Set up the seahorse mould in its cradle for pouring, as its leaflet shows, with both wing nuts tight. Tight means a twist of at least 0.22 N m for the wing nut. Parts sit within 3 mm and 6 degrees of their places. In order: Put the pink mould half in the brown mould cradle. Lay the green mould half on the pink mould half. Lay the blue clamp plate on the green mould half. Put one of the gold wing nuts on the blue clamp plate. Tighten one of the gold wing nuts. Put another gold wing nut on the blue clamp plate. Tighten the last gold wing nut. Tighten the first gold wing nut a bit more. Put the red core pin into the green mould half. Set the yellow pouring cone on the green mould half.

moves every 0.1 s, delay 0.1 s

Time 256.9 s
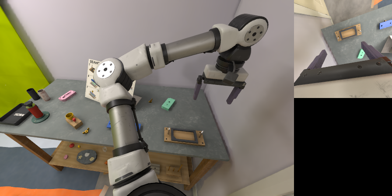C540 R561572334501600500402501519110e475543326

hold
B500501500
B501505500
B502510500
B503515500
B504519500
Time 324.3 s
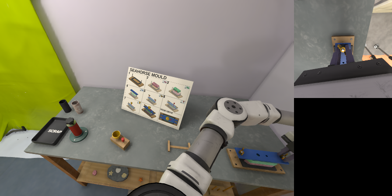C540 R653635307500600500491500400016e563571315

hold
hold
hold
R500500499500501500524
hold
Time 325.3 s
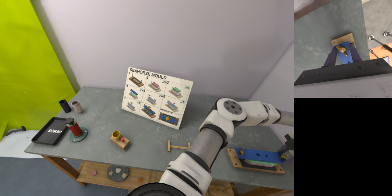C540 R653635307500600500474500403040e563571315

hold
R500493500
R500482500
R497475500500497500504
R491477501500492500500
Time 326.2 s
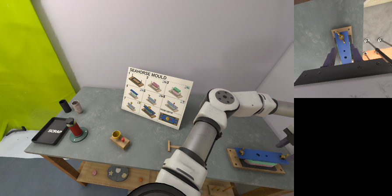C540 R642624308500600501507501400044e550562324

R451500506499458500500
R450500506500458500500
R453501506500460500500
R459502505500464500500
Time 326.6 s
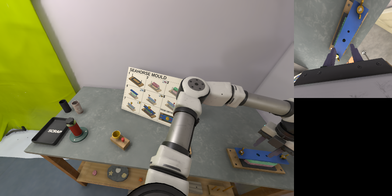C540 R620624311501600501564500423044e530557331

R470507504500474501500
R484515502500487501500
R494521501499495500500
R498523500
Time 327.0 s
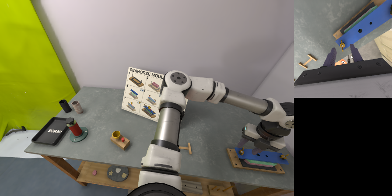C540 R610628312500600501585500447044e523556333

R499517500500500500460
R500508500500500500460
R501501500500500500460
hold
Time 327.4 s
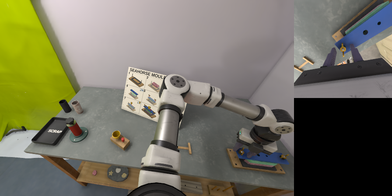C540 R609635312500600500586500448044e523560334

R500500500500500500467
hold
hold
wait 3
R500500500500522500500e500506501
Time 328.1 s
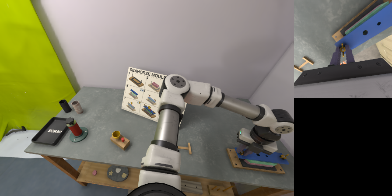C540 R609635312500600500586500448017e523560334

R500500500500544501500
R500500500500552501500
R500500500500552501500
R500500500500552500500
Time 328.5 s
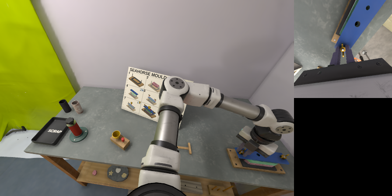C540 R609634312500600500540500408017e523563334

R500500500499553500500
R500500500499553501500
R500500499500549501500
R500500499500531500500
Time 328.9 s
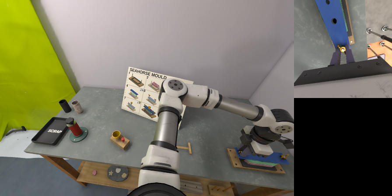C540 R609634312500600500473500404017e523565335

R500500499500513500500
hold
hold
R500500499500503500523
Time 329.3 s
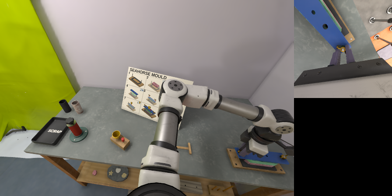C540 R609634312500600500450500413017e523565335

hold
hold
hold
hold
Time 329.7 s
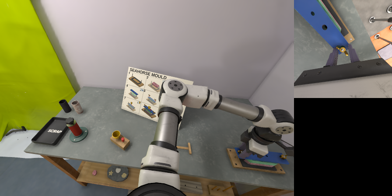C540 R609634312500600500448500414040e523565335

hold
R500498501
R500486500
R498474500
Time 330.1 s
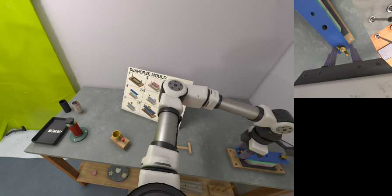C540 R609634312500600500448500415040e523565335

R488473501
R474479503
R456486506499500500500
R442491507e440498504
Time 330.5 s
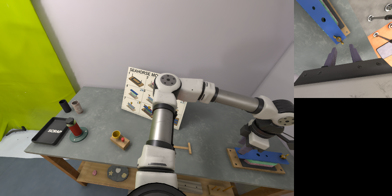C540 R601623313500600501448501415040e516559335

R435496508500501500500
R434499508
R435501509
R434503509499501501500
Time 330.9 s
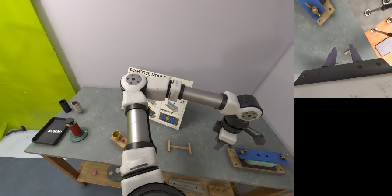C540 R570622317501600501447501415040e481559333

R434505509
R434505509
R434505509
R433505509
